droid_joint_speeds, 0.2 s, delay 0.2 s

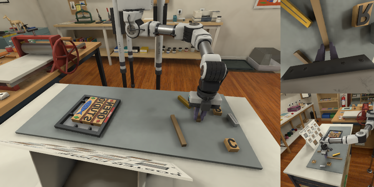R joints -77 90 98 78 89 83 -1, 714 368 30, 0 0 -100, 1 100 0, 16. Torso joints 646. Base. Camera 1160 203 469, -79 -16 -59, -17 98 -4

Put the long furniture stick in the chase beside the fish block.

[-0.01, 0.16, -0.12, 0.06, -0.13, 0.14, -0.04, 0.92, 0.000, 0.000, 0.000, 0.00]
